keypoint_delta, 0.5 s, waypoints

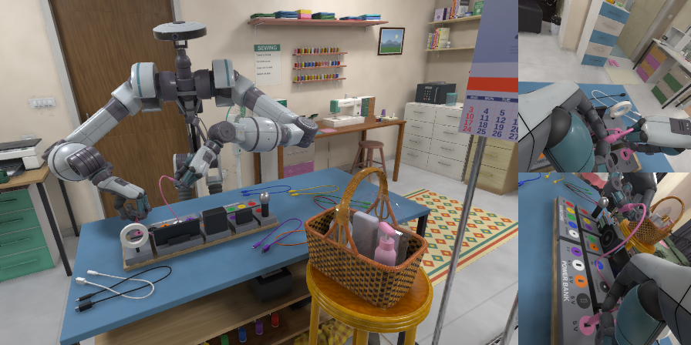R -443 487 870, 5 99 -12, 99 -6 -14, 0, tips 24 46 133, 27 67 136, 9 54 84. L -310 378 934, -80 60 -7, -25 -22 94, 0, tips 24 -45 133, 27 -69 136, 9 -56 79. Base. Camera 576, -2 35 94, 100 4 0

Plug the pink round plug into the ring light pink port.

R499506500501501499501500499t500503499i500496498m500500500 L500500500498499505501501496t501495498i501507496m500500500 B500500500
